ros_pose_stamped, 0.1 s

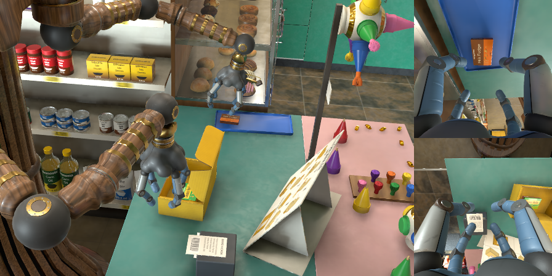R 554 -4 219, 0 0 -100, 50 87 0, 59, tips 0 -40 179, 39 0 179, 0 39 179, -39 0 179. L 458 765 89, -24 -5 -97, 81 -57 -17, 105, tips 0 62 179, 62 0 179, 0 -63 179, -63 0 179. Base. Camera 1034 -962 1140, -29 78 -56, 93 37 3
right_pose: {position: {x: 0.5536, y: -0.0038, z: 0.2188}, orientation: {x: -0.258, y: -0.966, z: -0.001, w: 0.001}}
right_gripper: {position: 0.0593}
right_thumb: {thumb_x: 0.0000, thumb_y: -0.0396, thumb_z: 0.1786}
right_index: {index_x: 0.0394, index_y: 0.0001, index_z: 0.1787}
right_middle: {middle_x: -0.0002, middle_y: 0.0393, middle_z: 0.1787}
right_ring: {ring_x: -0.0394, ring_y: 0.0001, ring_z: 0.1790}
left_pose: {position: {x: 0.4580, y: 0.7652, z: 0.0894}, orientation: {x: -0.877, y: -0.465, z: 0.118, w: 0.035}}
left_gripper: {position: 0.1052}
left_thumb: {thumb_x: 0.0000, thumb_y: 0.0623, thumb_z: 0.1787}
left_index: {index_x: 0.0622, index_y: 0.0001, index_z: 0.1789}
left_middle: {middle_x: 0.0000, middle_y: -0.0626, middle_z: 0.1786}
left_ring: {ring_x: -0.0627, ring_y: -0.0003, ring_z: 0.1786}
base: {forward: 0.0000, left: 0.0000, turn_left: 0.000}

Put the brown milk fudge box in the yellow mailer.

right_pose: {position: {x: 0.5537, y: -0.0036, z: 0.2187}, orientation: {x: -0.258, y: -0.966, z: 0.000, w: 0.001}}
right_gripper: {position: 0.0596}
right_thumb: {thumb_x: 0.0000, thumb_y: -0.0388, thumb_z: 0.1788}
right_index: {index_x: 0.0396, index_y: 0.0001, index_z: 0.1788}
right_middle: {middle_x: -0.0002, middle_y: 0.0396, middle_z: 0.1788}
right_ring: {ring_x: -0.0404, ring_y: 0.0000, ring_z: 0.1788}
left_pose: {position: {x: 0.4591, y: 0.7654, z: 0.0701}, orientation: {x: -0.876, y: -0.466, z: 0.118, w: 0.035}}
left_gripper: {position: 0.1057}
left_thumb: {thumb_x: 0.0000, thumb_y: 0.0625, thumb_z: 0.1788}
left_index: {index_x: 0.0625, index_y: 0.0001, index_z: 0.1790}
left_middle: {middle_x: 0.0000, middle_y: -0.0624, middle_z: 0.1787}
left_ring: {ring_x: -0.0625, ring_y: -0.0003, ring_z: 0.1787}
